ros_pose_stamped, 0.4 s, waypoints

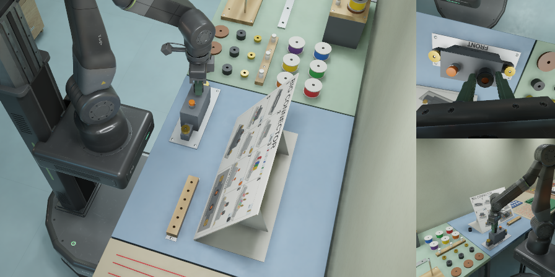R 306 177 110, 0 0 -100, -28 96 0, 36. Base. Camera 604 -683 1188, -17 53 -83, 95 30 0
pose: {position: {x: 0.3058, y: 0.1765, z: 0.1102}, orientation: {x: -0.143, y: 0.990, z: -0.002, w: 0.000}}
gripper: {position: 0.0357}
base: {forward: 0.0000, left: 0.0000, turn_left: 0.000}

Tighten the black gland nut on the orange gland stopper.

pose: {position: {x: 0.3063, y: 0.1761, z: 0.1100}, orientation: {x: -0.275, y: 0.962, z: -0.002, w: 0.000}}
gripper: {position: 0.0000}
